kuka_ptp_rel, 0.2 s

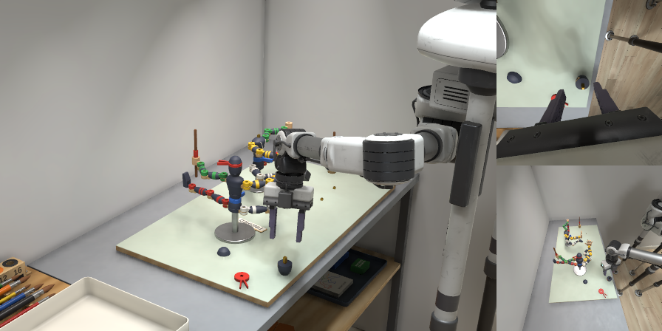R joints -103 102 99 135 94 85 35, 493 246 110, -9 17 -98, -91 -40 1, 53. Torso joints 672. Base. Camera -317 1373 866, 59 -71 -38, -77 -64 1

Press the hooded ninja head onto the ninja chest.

PTP_REL {A1 -0.84, A2 -0.66, A3 2.04, A4 -0.48, A5 1.44, A6 -0.22, A7 -3.07}
